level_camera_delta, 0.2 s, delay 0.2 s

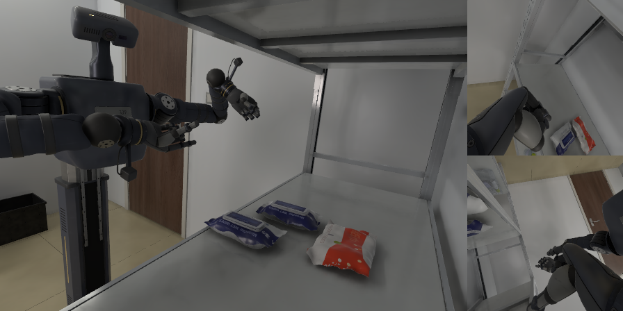R -99 106 672, 90 -26 34, -15 55 82, 72, tips 15 -12 123, 15 105 124, 6 43 74, -10 40 66, -22 39 60. L 87 53 920, 38 44 -82, -73 -40 -56, 0, tips 21 -44 80, 17 -47 124, 6 -44 74, -10 -40 66, -22 -39 60. Camera 328, 2 22 97, 100 -7 0

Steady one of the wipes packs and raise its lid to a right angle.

R542554452566535543499t500500500i500500500m500500500r500500501l500500500 L500500500t500500501i499499500m500500500r500500500l500500500
